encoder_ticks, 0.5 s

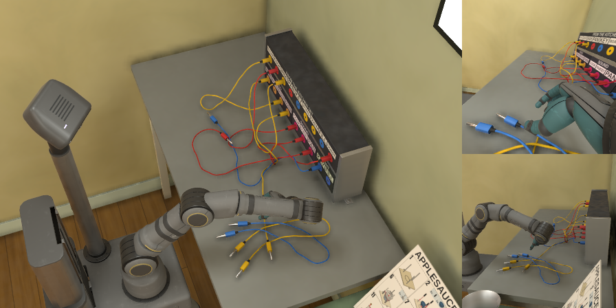R joints 8 37 -11 67 45 110 -76, 445 11 69, -59 17 -79, 28 96 0, 18, tips 13 18 105, 13 61 105, 5 37 62. Torso joints 390. Base. Camera 36 -935 1580, 20 61 -77, 94 -34 -2
2141,2468,1926,2815,2560,3303,1178,18,13,18,105,13,61,105,5,37,62,390,0,0,2048

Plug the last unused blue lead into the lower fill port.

2146,2483,1927,2818,2557,3301,1169,18,13,17,104,13,61,105,5,37,62,390,0,0,2048
